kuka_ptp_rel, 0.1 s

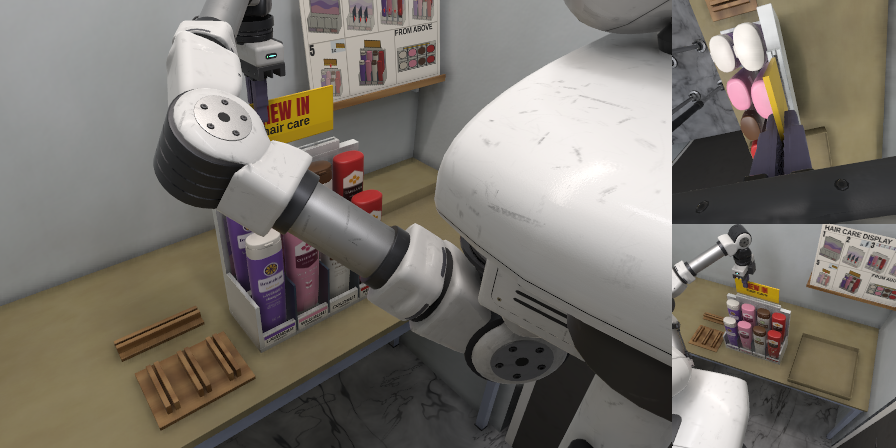R joints -42 119 74 83 61 107 -130, 735 -58 402, 0 0 -100, 99 -17 0, 3. Torso joints 687. Base. Camera 118 397 701, 57 -59 -57, -72 -70 0

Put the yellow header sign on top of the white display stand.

GRIP(4.7)
